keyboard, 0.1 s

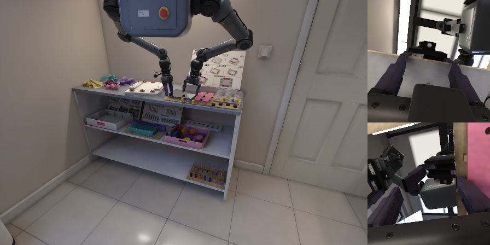R 53 379 1297, -20 98 7, 91 21 -35, 94. L -111 391 1360, 15 99 -6, -36 0 -93, 76. Base. Camera 1239, 0 44 90, 100 -1 0

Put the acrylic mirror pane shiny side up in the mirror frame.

R> a2 L> d2 s1
